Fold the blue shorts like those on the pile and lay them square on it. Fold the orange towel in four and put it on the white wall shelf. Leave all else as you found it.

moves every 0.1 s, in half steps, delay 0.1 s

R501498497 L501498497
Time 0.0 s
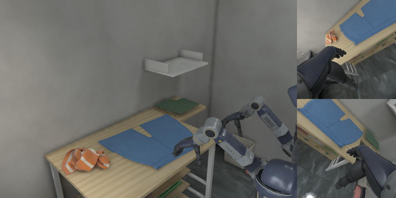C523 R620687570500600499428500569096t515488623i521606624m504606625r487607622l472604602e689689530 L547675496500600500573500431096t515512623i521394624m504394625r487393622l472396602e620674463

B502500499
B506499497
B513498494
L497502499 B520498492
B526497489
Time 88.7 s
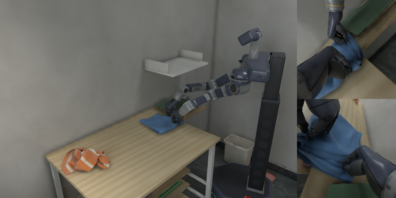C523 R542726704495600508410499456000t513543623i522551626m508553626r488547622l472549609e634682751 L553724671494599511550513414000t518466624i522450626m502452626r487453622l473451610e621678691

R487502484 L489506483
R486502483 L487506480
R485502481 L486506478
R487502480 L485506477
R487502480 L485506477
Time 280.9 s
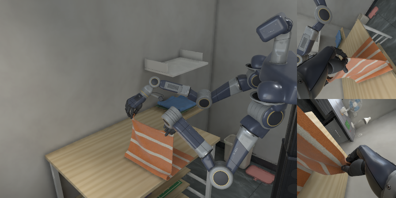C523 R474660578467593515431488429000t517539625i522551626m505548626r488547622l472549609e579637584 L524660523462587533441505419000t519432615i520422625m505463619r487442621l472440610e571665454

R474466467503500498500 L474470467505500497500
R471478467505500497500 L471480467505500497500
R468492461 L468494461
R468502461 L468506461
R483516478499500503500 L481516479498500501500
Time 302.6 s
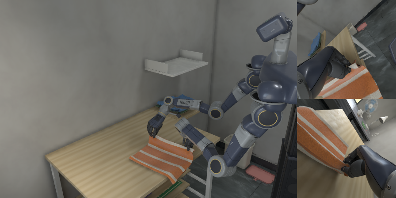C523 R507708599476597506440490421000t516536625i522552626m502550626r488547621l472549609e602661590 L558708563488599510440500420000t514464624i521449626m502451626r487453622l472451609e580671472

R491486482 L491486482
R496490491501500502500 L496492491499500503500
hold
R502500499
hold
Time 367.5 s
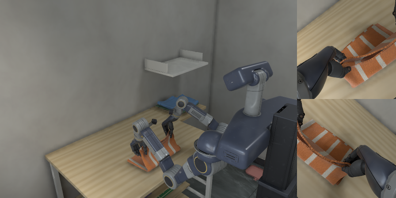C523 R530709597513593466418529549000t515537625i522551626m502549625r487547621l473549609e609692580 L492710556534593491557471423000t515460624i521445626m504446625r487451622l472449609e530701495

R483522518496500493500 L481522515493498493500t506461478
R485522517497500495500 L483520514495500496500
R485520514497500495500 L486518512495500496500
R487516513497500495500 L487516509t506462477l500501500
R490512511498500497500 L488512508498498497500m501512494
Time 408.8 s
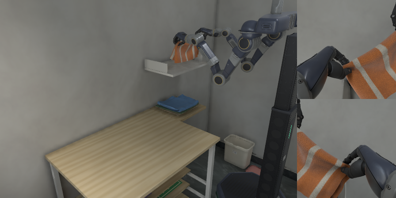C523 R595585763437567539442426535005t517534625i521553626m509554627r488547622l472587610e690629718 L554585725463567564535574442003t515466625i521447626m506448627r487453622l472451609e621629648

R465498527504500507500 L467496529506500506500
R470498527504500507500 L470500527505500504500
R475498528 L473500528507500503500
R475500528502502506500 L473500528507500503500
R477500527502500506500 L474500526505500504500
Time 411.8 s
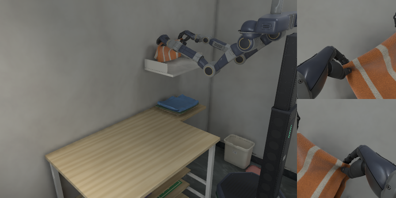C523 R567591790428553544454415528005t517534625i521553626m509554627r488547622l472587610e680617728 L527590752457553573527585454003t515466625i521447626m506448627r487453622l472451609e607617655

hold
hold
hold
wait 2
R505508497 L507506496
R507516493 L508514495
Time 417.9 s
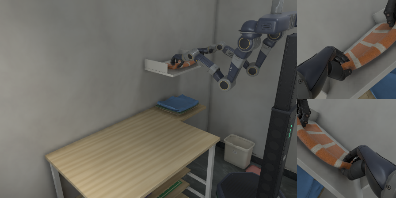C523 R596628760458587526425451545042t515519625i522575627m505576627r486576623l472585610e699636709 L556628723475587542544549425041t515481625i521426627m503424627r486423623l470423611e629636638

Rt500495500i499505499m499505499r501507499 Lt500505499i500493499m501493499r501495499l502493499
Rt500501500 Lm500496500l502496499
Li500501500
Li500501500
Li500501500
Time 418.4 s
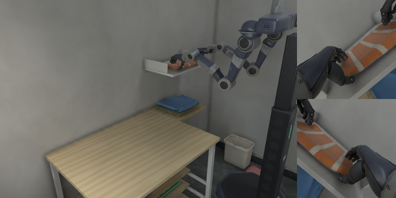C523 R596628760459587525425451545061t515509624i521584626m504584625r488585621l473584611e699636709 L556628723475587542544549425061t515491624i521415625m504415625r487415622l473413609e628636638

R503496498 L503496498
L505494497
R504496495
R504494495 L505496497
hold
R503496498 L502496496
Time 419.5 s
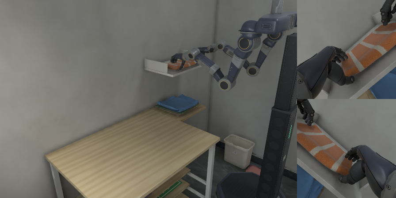C523 R597626759458587526425451545061t515509624i521584626m504584625r488585621l473584611e699636709 L557626722475587542544549425061t515491624i521416625m504415625r487415622l473413609e629636637

R504496495
R504494495 L503496498
L502496496
R503496498 L502496496
hold
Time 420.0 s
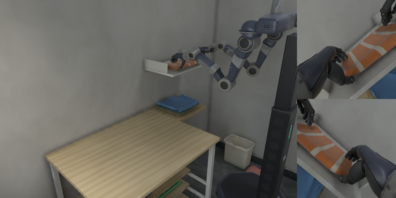C523 R597625759458587526425451545061t515509624i521584626m504584625r488585621l473584611e699636709 L557625721475587542544549425061t515491624i521416625m504415625r487415622l473413609e629636637

L503498498
hold
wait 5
R511498488 L511498488
R523496477 L523498477
R532496469 L532496469
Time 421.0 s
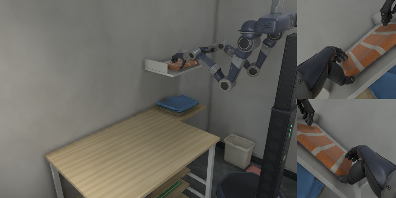C523 R599625757458587526425451545061t515509624i521584626m504584625r488585621l473584611e700637707 L559625719475587542544549425061t515491624i521416625m504415625r487415622l473413609e630637636

R538496463 L536494464
R540496459 L539496460
R542496458 L541496456
R543496460 L540496455
R546496460 L539496453
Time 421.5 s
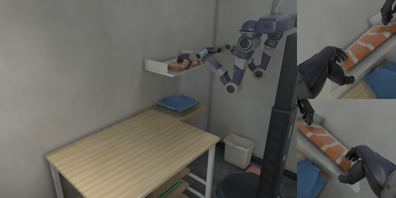C523 R610624747458587526426451545061t515509624i521584626m504584625r488585621l473584611e709640701 L570624708475587542544549425061t515491624i521416625m504415625r487415622l473413609e638640627

R549496461 L538496451
R548496464 L538494451
R546496468 L534494454
R542496470 L530496459
R537496476 L524496463
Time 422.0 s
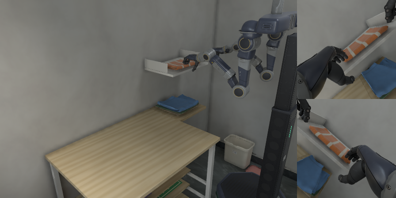C523 R622623737458587526426451545061t515509624i521584626m504584625r488585621l473584611e720642693 L579623696475587542544549425061t515491624i521416625m504415625r487415622l473413609e647642618

R531496482 L518496469
R518498488 L511498483
hold
L502500499
hold
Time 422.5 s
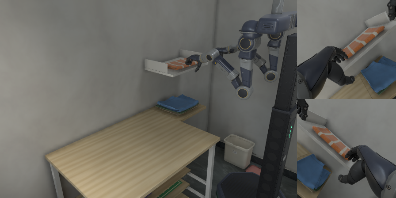C523 R626623735459587526425451545061t515509624i521584626m504584625r488585621l473584611e723642691 L581623692475587542544549425061t515491624i521416625m504415625r487415622l473413609e649642615

R502498499
hold
hold
hold
hold
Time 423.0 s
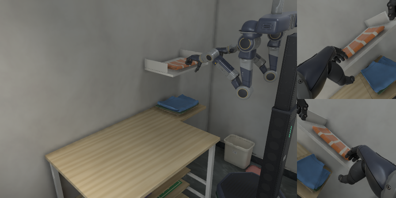C523 R626623735459587526425451545061t515509624i521584626m504584625r488585621l473584611e723642691 L581623692475587542544549425061t515491624i521416625m504415625r487415622l473413609e650642615

hold
hold
hold
hold
hold
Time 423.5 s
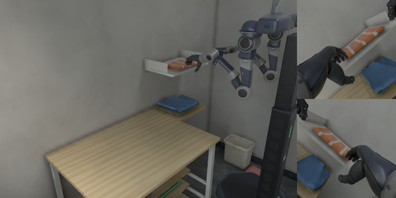C523 R626623735459587526425451545061t515509624i521584626m504584625r488585621l473584611e723642691 L581623692475587542544549425061t515491624i521416625m504415625r487415622l473413609e649642615

hold
hold
hold
hold
hold
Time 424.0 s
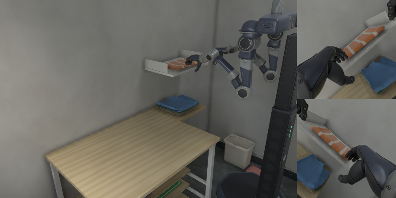C523 R626623735459587526425451545061t515509624i521584626m504584625r488585621l473584611e723642691 L581623692475587542544549425061t515491624i521416625m504415625r487415622l473413609e649642615

done
